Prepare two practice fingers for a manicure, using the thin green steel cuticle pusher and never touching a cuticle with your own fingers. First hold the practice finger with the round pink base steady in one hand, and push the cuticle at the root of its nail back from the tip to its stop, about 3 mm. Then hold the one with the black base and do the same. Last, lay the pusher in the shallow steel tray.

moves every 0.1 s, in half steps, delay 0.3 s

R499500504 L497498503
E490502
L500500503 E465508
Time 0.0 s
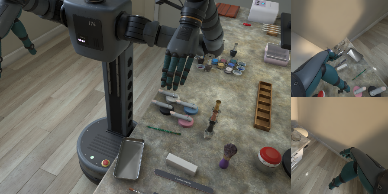C541 R425583373500600500460500408096t515488623i521606624m504606625r487607622l472604602e390560440 L525600390500600500540500591096t515512623i521394624m504394625r487393622l472396602e565603439

L500500503 E436515
E419519
E424518
E450512
hold
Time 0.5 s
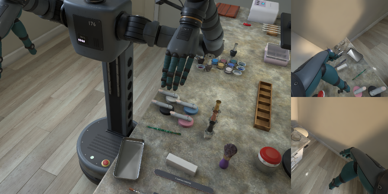C541 R426583373500600500460500409096t515488623i521606624m504606625r487607622l472604602e390560440 L525600390500600500540500591096t515512623i521394624m504394625r487393622l472396602e565603439

R499498502
hold
hold
R499500504
hold
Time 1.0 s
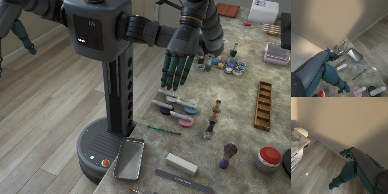C541 R426583373500600500460500408096t515488623i521606624m504606625r487607622l472604602e391560440 L525600390500600500540500591096t515512623i521394624m504394625r487393622l472396602e565603439

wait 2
Re497496497 Le501496511
R499502504e493490496 L499500504e503490518
Re491486495 Le501488523
Re489484495 Le501486525
Re489482495 Le502484528
Re489480495 Le500482529
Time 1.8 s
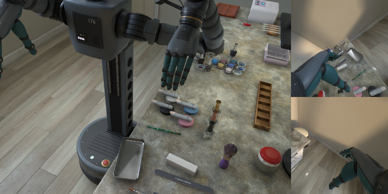C541 R426583373500600500460500408096t515488623i521606624m504606625r487607622l472604602e389558440 L525600390500600501540499591096t515512623i521394624m504394625r487393622l472396602e565602442

Re489480495 Le500480529
Re492480493 Le500478529
Re492482493 Le498480527
R499498502e493482494 Le498482522
Re495484496 L498498501e497484516
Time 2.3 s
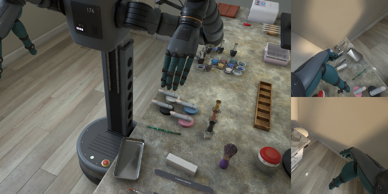C541 R425583373500600500460500409096t515488623i521606624m504606625r487607622l472604602e385552439 L525600390500600500540500591096t515512623i521394624m504394625r487393622l472396602e565596450

Le500486515
R499498504 L499496504
hold
L499498502
L499498502
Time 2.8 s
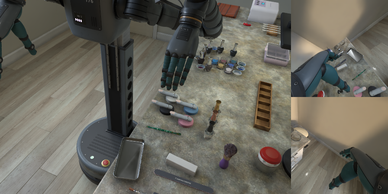C541 R426583373500600500460500409096t515488623i521606624m504606625r487607622l472604602e384548438 L525600390500600500541500591096t515512623i521394624m504394625r487393622l472396602e565592454

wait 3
Li498500500m500512501r500507501l500501500
Li496500500m500543488r500533498l502518507
Li495500500m501559464r502562474l505549500
Li496500500m502546454r502556453l507563475
Lm502522464r503533451l505546453
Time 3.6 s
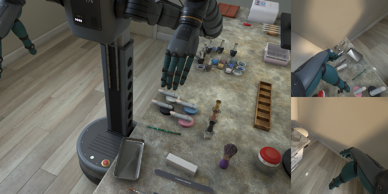C541 R426583373500600500460500409096t515488623i521606624m504606625r487607622l472604602e384548438 L525600390500600500540500591095t515512623i519394624m504409625r487403623l472400604e565593454

Lm501505484r502508471l503518460
Lm501502493l500501479
Lm500500495l501500496
Lr500499496l501500496
Ri501500500r500494501l500499500
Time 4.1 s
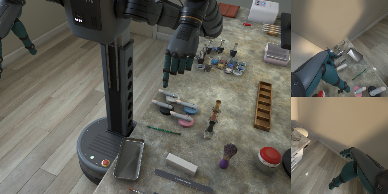C541 R426583373500600500460500408096t515488623i521606624m504606625r487607622l472604602e384548438 L525600390500600500540500591072t515512623i515395624m506456578r490460571l478461563e565593454

Ri502500500m501500500r500467498l502482507 Ll500499498
Rm502500500r502438474l505451500
Ri502500500m502500500r502443453l507437475
Rr503467451l505454453
Rr502492471l503482460
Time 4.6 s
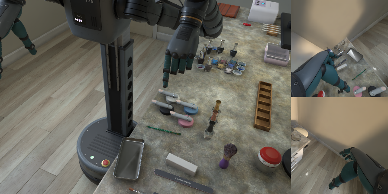C541 R426583373500600500460500409096t515488623i523605624m505606625r487572619l473585609e384548438 L525600390500600500540500591072t515512623i515395624m506456574r490459567l479461560e565593454

Rl500499479
Rl501500496
Rm500499500r500500496l501500497
Ri498501500m499488501
Ri494500500m499457488r500500498
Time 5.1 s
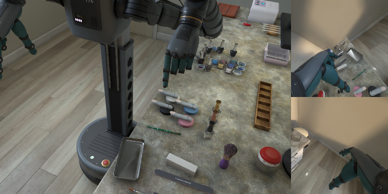C541 R426583373500600500460500409096t515488623i524605624m506606625r490539570l478538562e384548438 L525600390500600500540500591072t515512623i515395624m506456574r490459567l479461560e565593454

Ri492500500m500442464r500501499
Rm501454454r500501499
Rm501478464l500500499
hold
Ri499502499m500498493
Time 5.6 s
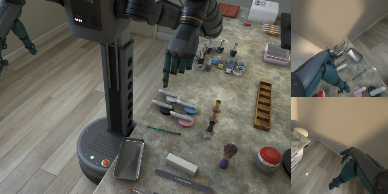C541 R426583373500600500460500408074t515488623i517604624m505549594r490540567l479539560e384548438 L525600390500600500540500591072t515512623i515395624m506456574r490459567l479461560e565593454

Rm500500495
R503506505501502496500t500505501i499495501 L499504502t500495501i500510501
R514520510506506487500t500510502i500490501 L499514502t500490501i500515501
R525536514512508481500t500512501i500489500 L499524502500498500500t500489501i500516497e494520507
R533546516514510475500t500513500i500493499 L499530502500496500500t500489500i500513489e490530505
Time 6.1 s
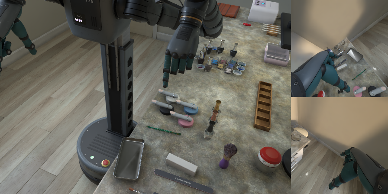C541 R426584373503600501458502409066t515490624i515599626m506544574r490540566l479539560e384549438 L525601390500600500541500591066t515510624i515400625m506456574r490459567l479461560e565593454

R537548517515512471500t500510500i500492499 L499532502498496499500t500489495i501513483e489532509
R536548519517514472500t500511500i500489500 L501532502498496499500t500488487i501511486e488534507
R536546521519514472500t500512500i500488500 L501532502500496500500t501488483i501510492e486534504
R536542521519516472500t500511500i500488500 L500534500t501491486i501510498e488530507
R534540520520518475500t500510500i500488500 L500534500500498500500t501489493i500505500
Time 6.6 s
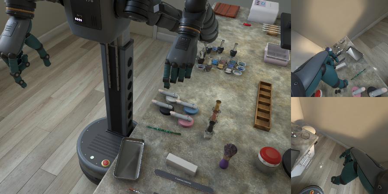C541 R436596377525596513452524415043t515506625i515585625m506544574r490540566l479539560e383557434 L526609390500600500538500593038t516492620i516422609m506456574r490459567l479461560e562600457

R534538520519516477500t500509500i500488500 L499532502500496500500t501489498i501505501
R533536522519516477500t500509500i500495500 L499532502t501490499i500501500
R533532522519518477500t500509500i500495500 L502534501498496499500t500498499i501505498m500500499r500500498l500500499
R531530522521520479500t501507498i501490498m500500499r500500499l500501499 L502534501t499504500i500502500m500501500r500500499l500500499
R529528521523520480500t500501500i500498500m500500501r499500500l500501500 L499534502500496500500t499500500l501500500
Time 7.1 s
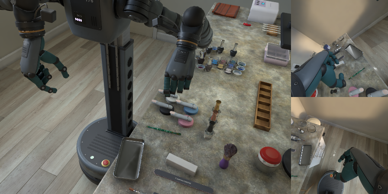C541 R447607383551583524449551430019t515522625i515569626m506544574r490540566l479539560e384566432 L526618389500600500535500594017t517476607i517432608m506456574r490459567l479461560e559606461

R530528519523520480500t500503499i500497499m500500501 L500534500t500497500m500500501l500500501
R529526521520520481500t501514496i502488496m500500498r500500498l500500499 L500532500500498500500
R529524521522520482500t500499500i500501500m501500500r501500500l500499500 L502532501498496499500t501497499i501504498m500499500l499500500
R527522521522520483500t500507498i500493498m500500499r500500499l500500499 L502532501498496499500t501491497i502511495m500500497r500500498l500500498
R527522521524522484500t499493503i498509503m500500502r500500501l500500501 L499534502500496500500t500499500i500502499m500500499r500501500l501500500
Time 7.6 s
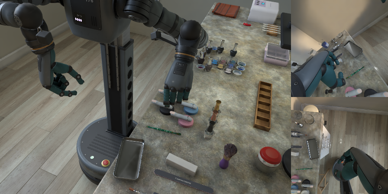C541 R457614388571565527450573453007t516530623i516562624m506544574r490540566l479540559e384575431 L526628388500600501532499595014t517474606i517433608m506457574r490459566l479461560e557610466

R525520520525522485500 L499534502i499497502m500500501r500500501l501500500
R526518518525522486500i499507502m500500501 L500534500498496499500m500500502
R524518518523522486500 L502532501t500502501
R523518519523522486500t500499500 L502532501500498500500
R522516519524520488500 L499534502
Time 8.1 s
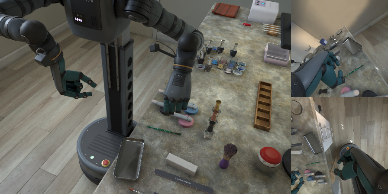C541 R465619393585547524456588483010t515529625i515565626m506544575r490540566l478539559e386583430 L527638388500600500529500596011t517472606i518435608m506457574r490460566l479461559e554613470

R522514517526520489500 L499534502
R522514517526522489500 L500534500
R521514514526522491500 L500532500
R521514514526522491500 L499532502
R518512516525520493500 L499530502
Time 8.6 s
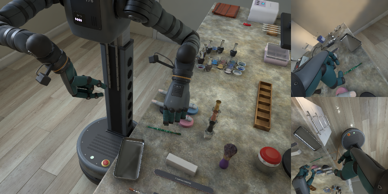C541 R473624397594531513467593516012t515528625i515565626m506544575r490540566l478539560e387591431 L527649387500600500528500596012t517472606i517435608m506457574r490460566l479461559e551615473

R513510512519514493500 L499524502
R508506509512508495500 L499514502
hold
L499500502
hold
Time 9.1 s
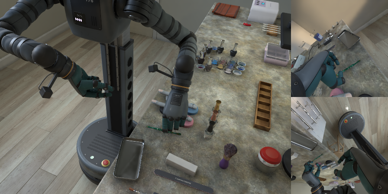C541 R477626399597524505476590536012t515528625i515565626m506544575r490540566l478539560e388596432 L527655387500600500528500596012t517472606i517435608m506457574r490460566l479461559e549617474

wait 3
R499498504 L499496504
hold
R499500504
R499500504
hold
hold
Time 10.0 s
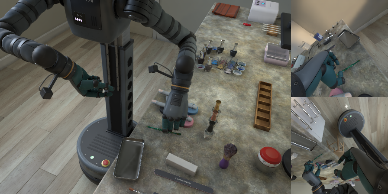C541 R477626399597524505476590537012t515528625i515565626m506544575r490540566l478539560e387596433 L527655388500600500528500596012t517472606i517435608m506457574r490460566l479461559e549617474

L499502502
L501508502
L503510503499498502500
L503510505
L503510505
L503510503
L503508503
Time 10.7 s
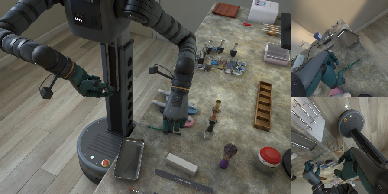C541 R477626399597524505476590537012t515528625i515565626m506544575r490540566l478539560e387596433 L528657388499600500527500596012t517472606i517435608m506457574r490460566l479461559e548617475

L501508502498498499500
L501510502
L503508503
L501508502
L499508502
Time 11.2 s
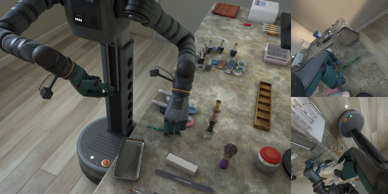C541 R477626399597524505476590537012t515528625i515565626m506544575r490540566l478539560e387596433 L529660388500600500526501596012t517472606i517435608m506457574r490460566l479461559e547618476

L499506502
L499506502
L499506502
L499506502
L499508502i500499500
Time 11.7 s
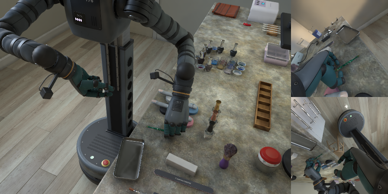C541 R477626399597524505476590537012t515528625i515565626m506544575r490540566l478539560e387596433 L529663388500600500526501596012t517472606i517435608m506457574r490460566l479461559e547619477

L499498502
L499498504
hold
hold
hold
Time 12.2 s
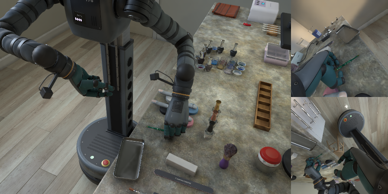C541 R477626399597524505476590537012t515528625i515565626m506544575r490540566l478539560e387596433 L529663388500600499526501596012t517472606i518434608m506457574r490460566l479461559e547619476

hold
hold
Lt500495500i500505500
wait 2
Li500505500
hold
